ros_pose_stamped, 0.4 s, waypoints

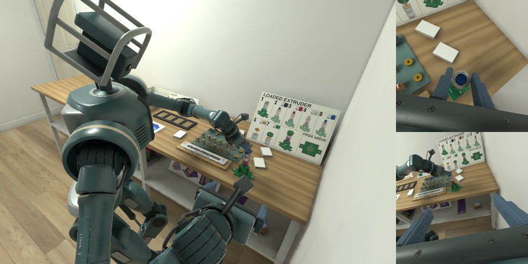R 370 -353 1129, 54 73 -41, 78 -62 -7, 110. L 570 72 954, 68 3 -74, 4 -100 -1, 33. Base. Camera 219 -679 1510, 14 84 -52, 99 -13 4
right_pose: {position: {x: 0.3698, y: -0.3529, z: 1.1294}, orientation: {x: -0.763, y: -0.350, z: -0.476, w: 0.261}}
right_gripper: {position: 0.1100}
left_pose: {position: {x: 0.5704, y: 0.0718, z: 0.9538}, orientation: {x: -0.932, y: -0.016, z: -0.363, w: 0.009}}
left_gripper: {position: 0.0333}
base: {forward: 0.0000, left: 0.0000, turn_left: 0.000}

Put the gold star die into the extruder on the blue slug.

right_pose: {position: {x: 0.3699, y: -0.3530, z: 1.1293}, orientation: {x: -0.763, y: -0.350, z: -0.476, w: 0.261}}
left_pose: {position: {x: 0.5705, y: 0.1285, z: 0.9719}, orientation: {x: -0.934, y: -0.037, z: -0.355, w: 0.015}}
left_gripper: {position: 0.0403}
base: {forward: -0.0003, left: 0.0000, turn_left: 0.000}
